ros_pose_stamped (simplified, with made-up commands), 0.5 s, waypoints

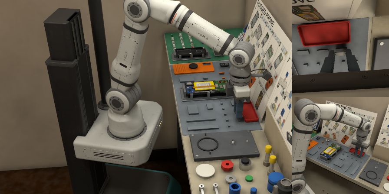R 508 -82 32, 0 0 -100, 31 -95 0, 25. Camera 584 -1363 930, -25 80 -55, 96 26 -6
pose: {position: {x: 0.5075, y: -0.0819, z: 0.0324}, orientation: {x: 0.988, y: 0.155, z: -0.001, w: 0.002}}
gripper: {position: 0.0253}

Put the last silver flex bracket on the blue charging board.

pose: {position: {x: 0.3776, y: 0.0080, z: 0.0627}, orientation: {x: 0.988, y: 0.155, z: -0.001, w: 0.002}}
gripper: {position: 0.0195}
